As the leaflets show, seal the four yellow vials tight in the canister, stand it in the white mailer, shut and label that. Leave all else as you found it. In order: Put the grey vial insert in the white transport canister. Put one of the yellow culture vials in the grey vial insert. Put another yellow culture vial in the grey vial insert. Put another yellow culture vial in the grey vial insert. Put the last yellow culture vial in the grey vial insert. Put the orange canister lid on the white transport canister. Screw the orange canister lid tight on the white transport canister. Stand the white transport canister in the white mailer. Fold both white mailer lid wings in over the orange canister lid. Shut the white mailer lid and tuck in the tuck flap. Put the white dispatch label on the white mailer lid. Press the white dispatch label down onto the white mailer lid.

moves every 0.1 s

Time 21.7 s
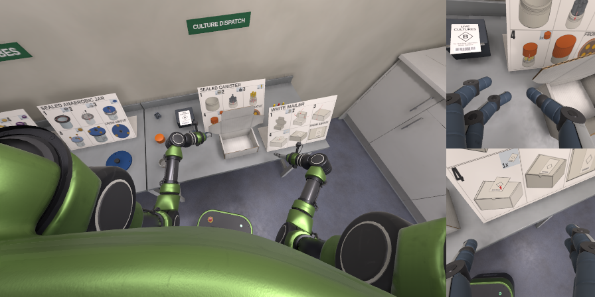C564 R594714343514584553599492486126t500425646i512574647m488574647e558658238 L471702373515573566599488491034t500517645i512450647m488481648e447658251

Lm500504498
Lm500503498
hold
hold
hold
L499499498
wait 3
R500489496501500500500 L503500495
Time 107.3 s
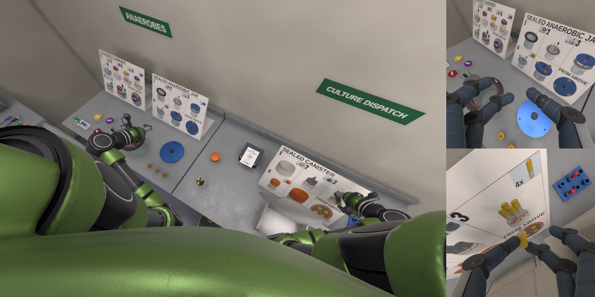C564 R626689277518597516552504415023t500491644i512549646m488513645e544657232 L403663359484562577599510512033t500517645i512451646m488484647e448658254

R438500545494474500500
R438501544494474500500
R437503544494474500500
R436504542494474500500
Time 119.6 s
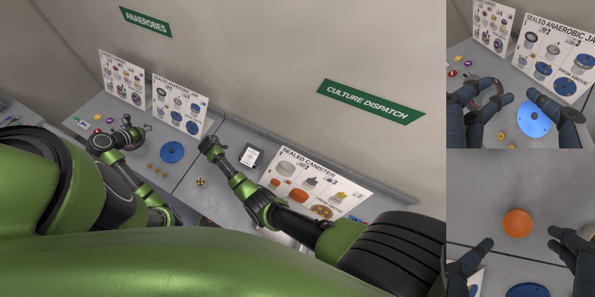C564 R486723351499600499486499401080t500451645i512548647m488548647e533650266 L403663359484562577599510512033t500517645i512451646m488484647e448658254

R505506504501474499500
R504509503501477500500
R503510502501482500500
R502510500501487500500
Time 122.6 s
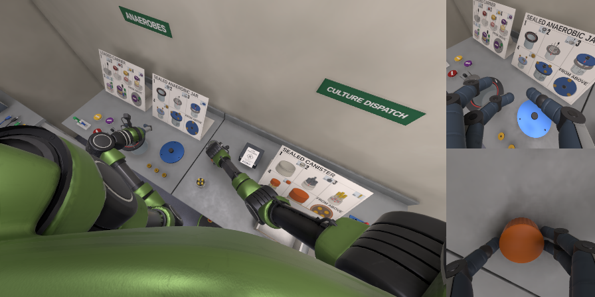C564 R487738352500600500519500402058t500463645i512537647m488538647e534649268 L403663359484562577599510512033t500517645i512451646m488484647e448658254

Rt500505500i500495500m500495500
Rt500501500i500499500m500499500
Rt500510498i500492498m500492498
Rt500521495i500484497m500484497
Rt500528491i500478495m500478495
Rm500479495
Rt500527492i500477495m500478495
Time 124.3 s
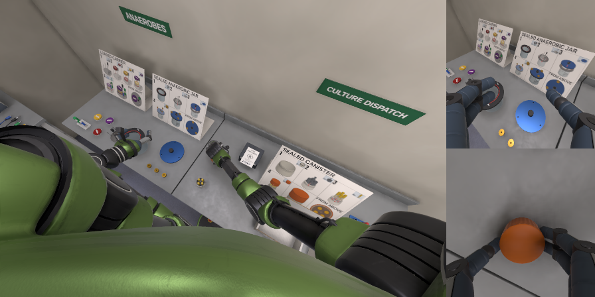C564 R487738352500600500519500402051t500467644i512535647m488535646e534649268 L408651340487548587599510510075t500547646i512455647m488455647e463656244

L526532445510502510500
L532544450508502511500
L537550457506504511500
L541553462504505511500
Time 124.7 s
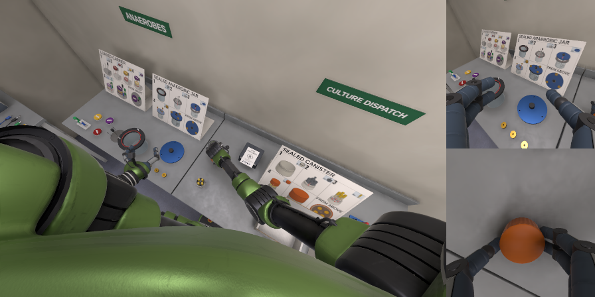C564 R487738352500600500519500402051t500467644i512535647m488535646e534649268 L415662324484538591598520509075t500547646i512455647m488454647e486648240

L545553467503507511500
R500497499 L548553471502509511500
R500488499 L551551476501511511500
R499477497 L553550479500512510500
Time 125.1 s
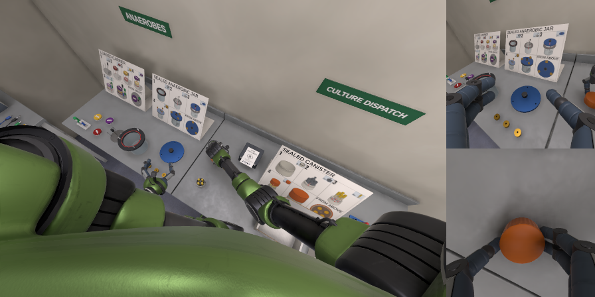C564 R487738352500600500519500402051t500467644i512535647m488535646e534649268 L429679315487533593595531502075t500547646i512455647m488454647e502639242

R495467488500496500500 L554550482500514509500
R490461477500492500500 L554551484499515507500
R483465461500487500500 L551553486498518505500
R477471449500483500500 L548555488497520502500
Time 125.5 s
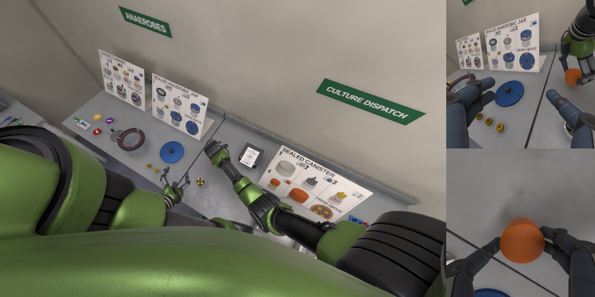C564 R484727347500600500525500403051t500467644i512535647m488535646e537652261 L445694310499533594591539488075t500547646i512455647m488454647e507635240

R475476441499480500500 L539557490497521497500
R473477439499479500500 L529558492496522493500
R471481439499479500500 L517558493495521488500
R470486440500479500500 L510556493494521486500
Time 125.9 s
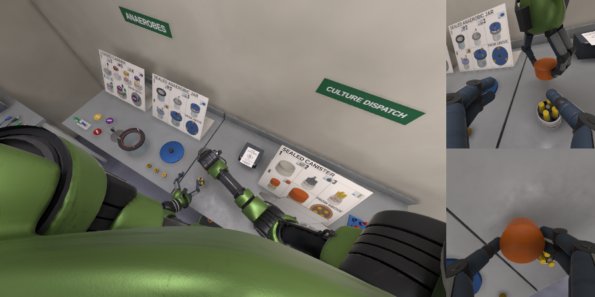C564 R476720330500600500545500411051t500467644i512535647m488535646e542656251 L457712308521535591588534466075t500547646i512455647m488454647e496641235

R471493444500480500500 L507554490494519485500
R475499451500482501500 L507550487495517486500
R482506465500487501500 L509540485497512489500
R489510478499492501500 L509529486498508493500
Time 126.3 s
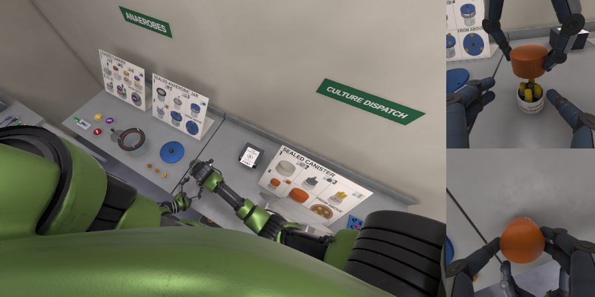C564 R468719314500600500561500421051t500467644i512535647m488535646e545657244 L460728305543534584584519449075t500547646i512455647m488454647e482650241

R496509489499496500500 L508517489
hold
R500502498
hold
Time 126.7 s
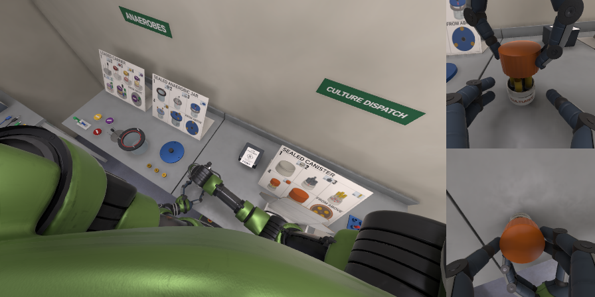C564 R467721311500600500564500423051t500467644i512535647m488535646e545657244 L462733302547534582583516446075t500547646i512455647m488454647e479652243

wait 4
L501499499
hold
hold
hold
L504506505
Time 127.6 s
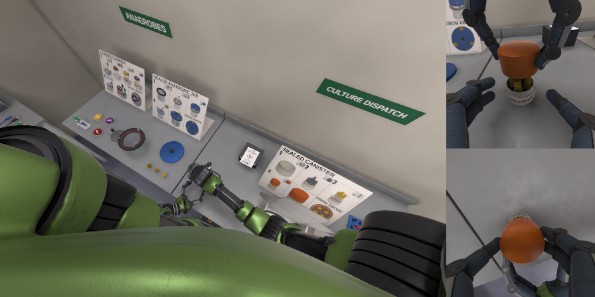C564 R467721311500600500564500423051t500467644i512535647m488535646e545657244 L462733302547534582583516446075t500547646i512455647m488454647e479651243

L507513510
L510519516
L511520517
L510517518500500501500
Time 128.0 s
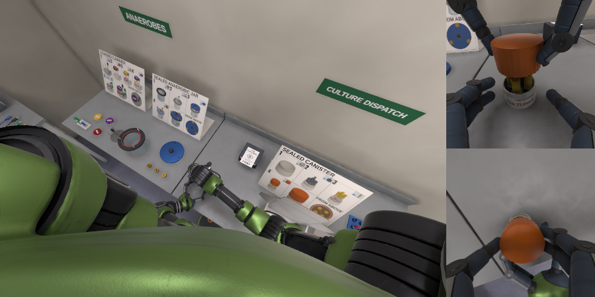C564 R467721311500600500564500423051t500467644i512535647m488535646e545657244 L464737306547534582583516446075t500547646i512455647m488454647e474653239

L510512516
hold
hold
hold
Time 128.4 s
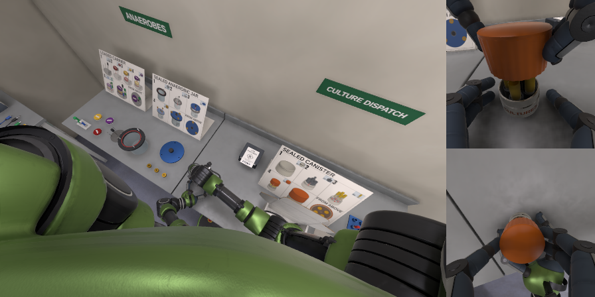C564 R467721311500600500564500423051t500467644i512535647m488535646e545657244 L467740310547534581582516446075t500547646i512455647m488454647e469653237

L501500500
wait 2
Li500490500m500510500
Li500492501m500515501
Lt500490500i500493501m500511502
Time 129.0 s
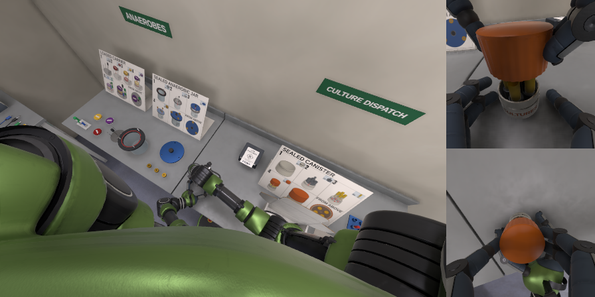C564 R467721311500600500564500423051t500467644i512535647m488535646e545657244 L467740310547534581583516446075t500547646i512450647m488459647e469654237

Lt500479500i500495501m500510502
Li500495501m500511501
Li500494501m500513500
Li500494500m500515499
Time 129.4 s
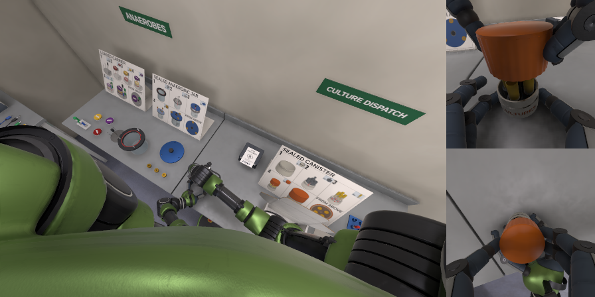C564 R467721311500600500564500423051t500467644i512535647m488535646e545657244 L467740310547534581582516446062t500533646i512441648m488466650e469654237

Li500493500m500516498
Li500493500m500515498
Li500493499
Li500493499
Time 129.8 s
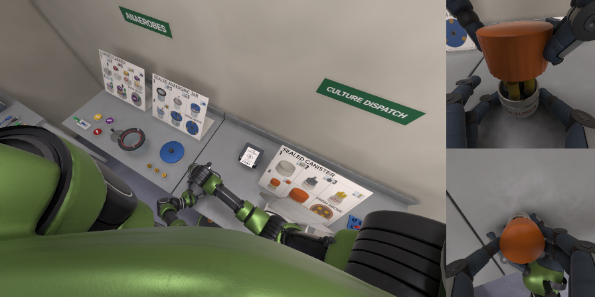C564 R467721311500600500564500423051t500467644i512535647m488535646e545657244 L467740310547534582582517446066t500533647i512433648m488467651e469654237

Li500493499
hold
hold
R499507500
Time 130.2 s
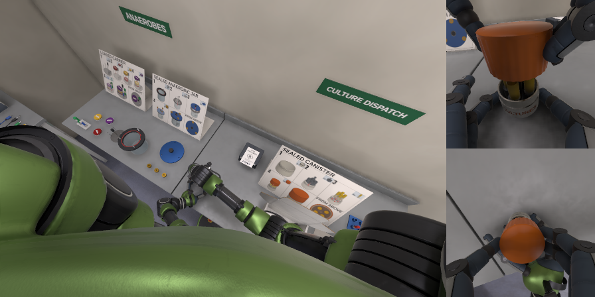C564 R467721311500600500564500423051t500467644i512535647m488535646e545657244 L467740310547534582582517446070t500533647i512425647m488467651e469654237

R498515501
R498522501
R498523500
R500521499
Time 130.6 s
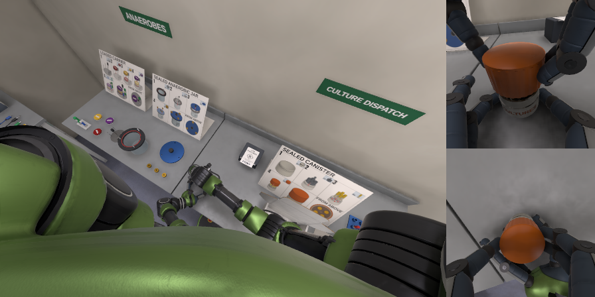C564 R466728312500600499564499423051t500467644i512535647m488535646e544657245 L467740310547534582582516446070t500533647i512425647m488467651e469654237

R500517499
hold
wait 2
R500501499
hold
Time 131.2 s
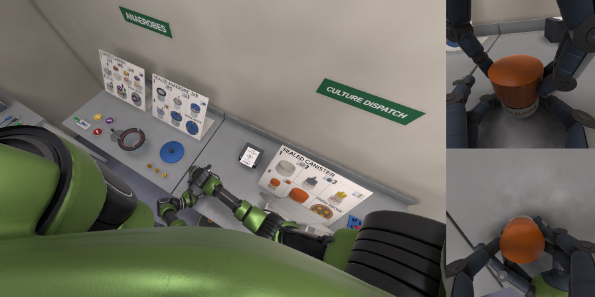C564 R466731312500600499564499423051t500467644i512535646m488535646e543656246 L467740310547534582582517446070t500533647i512425647m488467651e469654237

hold
R501501499501511501500
R501501500501523501500
R501501500501537500500
R501501500500547500500
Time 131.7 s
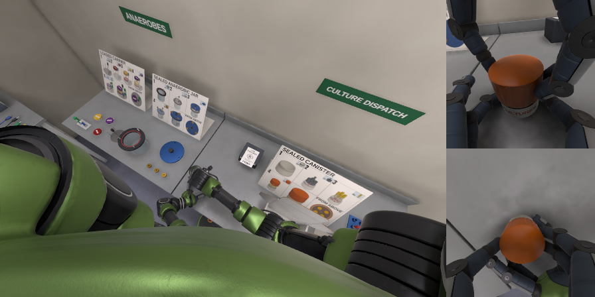C564 R466731312500600499550499413051t500467644i512535646m488535646e542656246 L467740310547534582582517446070t500533647i512425647m488467651e468654237

R501501500500558500500
R502501500501567500500
R502501499501573500500
R502501499502576499500
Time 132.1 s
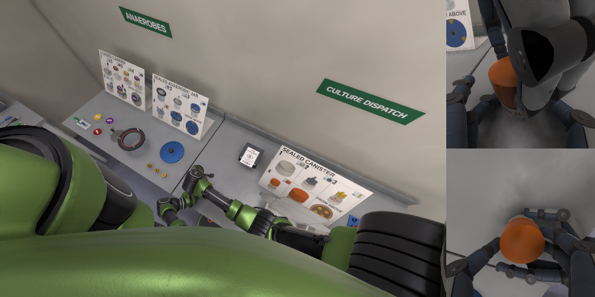C564 R467731312500600498498498400051t500467644i512535646m488535646e535654249 L467740310547534581582517446070t500533647i512425647m488467651e469654237

R502501499501576499500
R502501499501576499500
R502501498500576499500
R502501498500577498500
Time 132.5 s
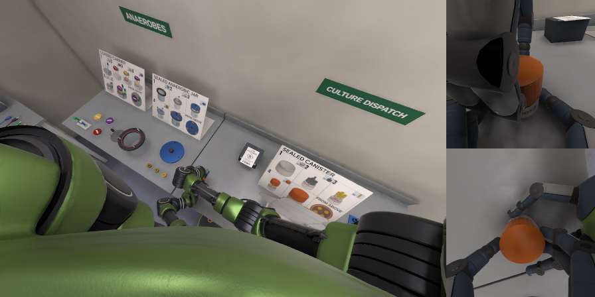C564 R467731312498600500427499431051t500467644i512535646m488535646e523649256 L467740310547534582582517446070t500533647i512425647m488467651e469654237

R502501498499577498500
R501501498499576498500
R501501497499576499500
R501501497499576499500
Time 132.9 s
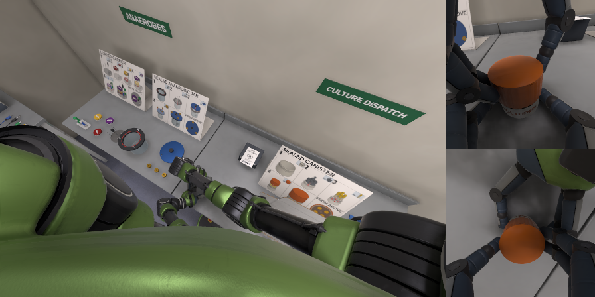C564 R467731312499600500401499514051t500467644i512535646m488535646e514642266 L467740310547534582582517446070t500533647i512425647m488467651e469654237

R501501497499576499500
R501501497499576499500
R501501497499577500500
R500501498499577500500
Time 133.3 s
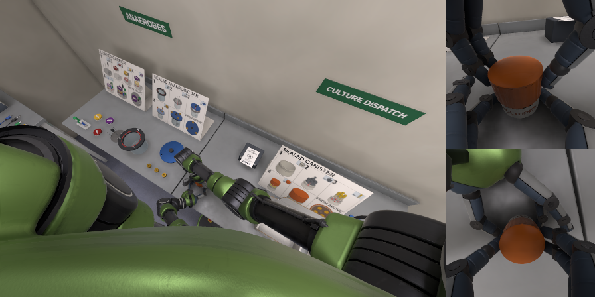C564 R467731311500600501441499581051t500467644i512535647m488535646e515640272 L467740310547534582582517446070t500533647i512425647m488467651e469654237

R500501498499577500500
R500501498499576501500
R500501498499576501500
R500501498499576501500
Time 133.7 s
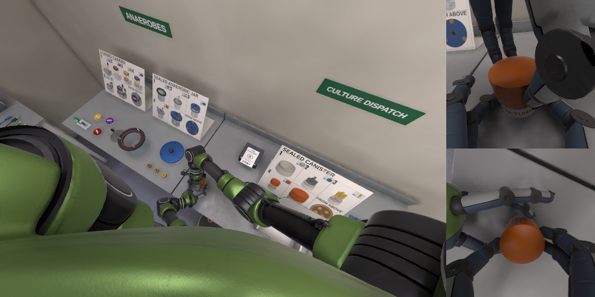C564 R467732311501600501516498599051t500467644i512535647m488535646e525646268 L467740311547534582582517446070t500533647i512425647m488466651e469654237

R499501498499577501500
R499501499499577502500 L501499499
R500501499499577502500
R500501499500577502500
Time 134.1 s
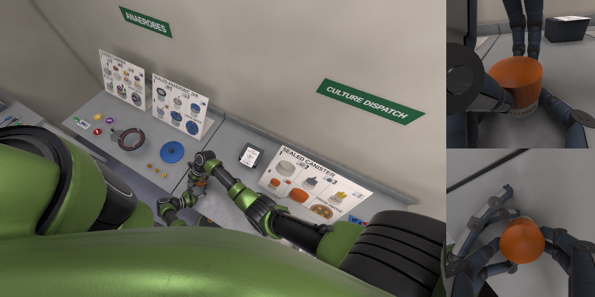C564 R466732311501600500582499557051t500467644i512535647m488535646e535652259 L467740311547534582582517446070t500533647i512425647m488466651e468654237

R500501499500577501500
R500501499500575501500
R500501500501568502500
R499501500501557502500
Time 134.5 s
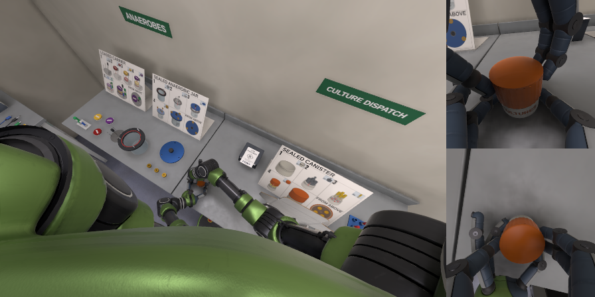C564 R466732312502600499600498491051t500467644i512535647m488535646e542656249 L467740311547534581582517446070t500533647i512425647m488467651e468653236

R499501500501539502500
R499501499501522502500t500526493i500476494
R499501499
hold
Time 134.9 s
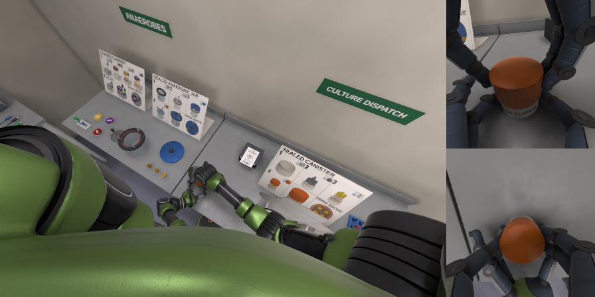C564 R466732312500600500587500451051t500467645i512535646m488535646e543656246 L467740311547534581582517446070t500533647i512425647m488467651e468654237

hold
hold
R501501499t500520495i500482496m500483496
R502501499500498500500t500507499i500494499m500494499
R502501498500489500500t500499500i500501500m500501500
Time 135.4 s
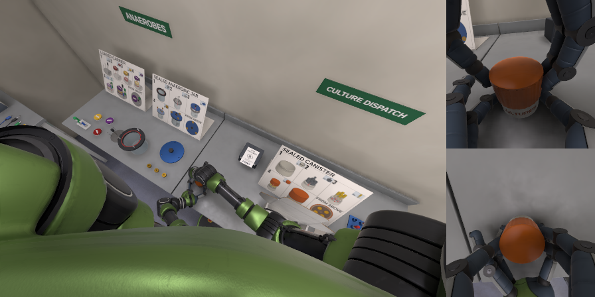C564 R466732312500600500587500450052t500466645i512535646m488535646e543656246 L467740311547534582582517446070t500533647i512425647m488467651e469653237

R502501498500477500500t500498500i500502500m500502500
R501501498500464500500t500497500i500503500m500503500
R501501499500453500500t500497500i500504500m500504500
R500500499500442501500t500493500i500505500m500506500
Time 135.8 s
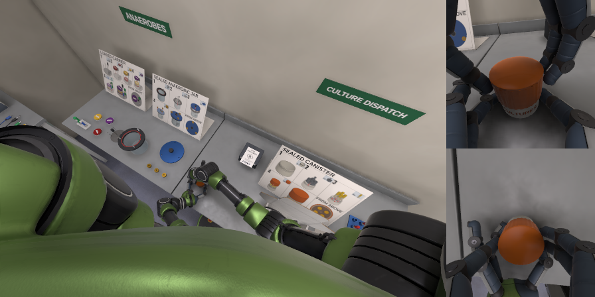C564 R467732311501600500598499478059t500462645i512538646m488538646e543656248 L467740310547534582582516446070t500534647i512425647m488467651e469653236

R500499499500434501500t500492500
R499498500500428502500t500495500m500503500
R499498499500425501500
R499498499499424501500t500500501
